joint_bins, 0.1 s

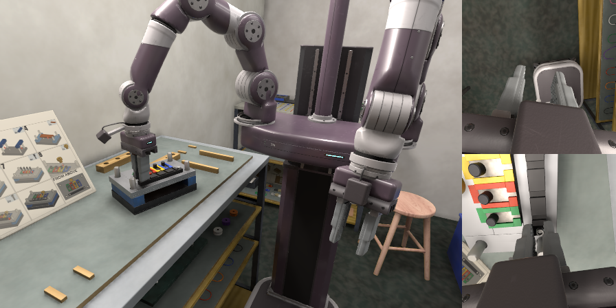R joints 38 18 36 97 -1 28 154, 340 -412 111, -1 0 -100, 21 98 0, 14. L joints -7 21 14 121 11 11 -22, 423 134 149, 21 -6 -98, -32 -95 -1, 36. Torso joints 781. Base. Camera 880 113 462, -84 -39 -36, -43 90 3

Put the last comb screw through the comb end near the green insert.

128 128 128 128 128 128 84 63 128 128 128 128 128 128 128 99 128 128 128 128
